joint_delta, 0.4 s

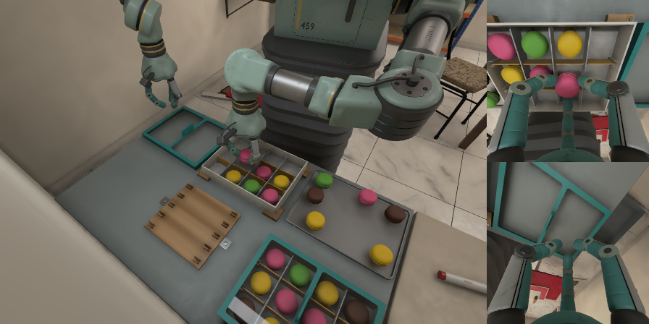R joints 107 83 -116 133 -125 99 -56, 318 -387 119, 0 0 -100, -23 -97 0, 21, tips 0 -19 147, 16 9 146, -16 9 147. L joints 78 -2 -92 98 -138 110 -8, 381 -106 68, -1 1 -100, 31 -95 -1, 38, tips 0 26 146, 23 -14 146, -24 -14 146. Torso joints 464. Base. Camera 801 77 553, -60 -28 -75, -40 92 -2

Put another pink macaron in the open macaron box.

R500501500500500500499501t500500500i500500500m500500500 L476496484486484476505485t500498499i496503499m504502499 B500500500
